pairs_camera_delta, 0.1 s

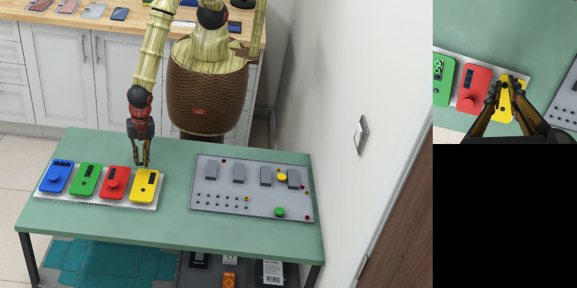R -275 59 1710, -8 78 62, 95 -12 28, 16. Base. Camera 1220, 9 -78 -62

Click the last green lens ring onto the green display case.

position x=-58 y=+4 z=-13 rotation rx=-1.1 ry=+6.7 rz=+6.0 grip=-16 | base forward=+0 left=+0 turn_left=+0.0
